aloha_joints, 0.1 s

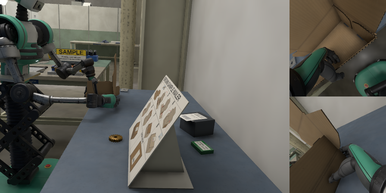R joints 22 13 -3 75 87 -69 -4, 522 -84 854, -25 92 -31, 96 27 0, 96, tips 12 -10 124, 21 102 126, 4 101 126, -12 97 122, -28 97 106. L joints 31 19 -45 108 22 -102 44, 406 45 821, -38 5 -93, -92 6 38, 37, tips 15 -14 124, 21 -65 123, 4 -68 122, -12 -76 120, -28 -81 109. Torso joints 269. Base. Camera 660 -1420 1232, 6 96 -26, 100 -5 6
[0.548, 0.330, -0.781, 1.893, 0.379, -1.781, 0.774, 0.39, 0.015, -0.014, 0.124, 0.021, -0.065, 0.123, 0.004, -0.068, 0.122, -0.012, -0.076, 0.120, -0.028, -0.081, 0.109, 0.376, 0.225, -0.051, 1.314, 1.527, -1.196, -0.075, 1.00, 0.012, -0.010, 0.124, 0.021, 0.102, 0.126, 0.004, 0.101, 0.126, -0.012, 0.097, 0.122, -0.028, 0.097, 0.106, 0.269, 0.000, 0.000, 0.000]

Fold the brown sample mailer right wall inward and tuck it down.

[0.537, 0.328, -0.779, 1.862, 0.391, -1.767, 0.769, 0.66, 0.015, -0.009, 0.125, 0.022, -0.088, 0.126, 0.003, -0.087, 0.126, -0.013, -0.080, 0.122, -0.028, -0.081, 0.109, 0.374, 0.219, -0.053, 1.315, 1.522, -1.186, -0.073, 0.97, 0.015, -0.007, 0.125, 0.021, 0.101, 0.126, 0.004, 0.101, 0.126, -0.012, 0.097, 0.122, -0.028, 0.097, 0.106, 0.268, 0.000, 0.000, 0.000]
